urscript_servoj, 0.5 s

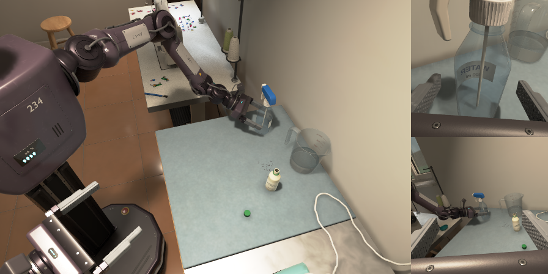R joints 19 43 1 129 -61 21 -102, 419 -52 417, 18 98 -8, 96 -20 -19, 110. L joints 49 85 -113 75 42 -3 -78, 489 634 71, 92 16 -36, 17 -98 0, 100. Torso joints 818. Camera 668 -144 867, -32 55 -77, 87 49 -1
servoj([0.3319, 0.7463, 0.0243, 2.2564, -1.0608, 0.3645, -1.7718]) # right
rq_move(0) # right
servoj([0.8625, 1.4758, -1.9775, 1.3101, 0.7275, -0.0602, -1.3644]) # left
rq_move(23) # left
set_torso([0.818])

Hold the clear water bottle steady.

servoj([0.3257, 0.7464, 0.0256, 2.2575, -1.0595, 0.3650, -1.7764]) # right
servoj([0.9268, 1.4138, -2.0503, 1.2334, 0.7223, -0.0634, -1.3218]) # left
rq_move(42) # left
set_torso([0.819])
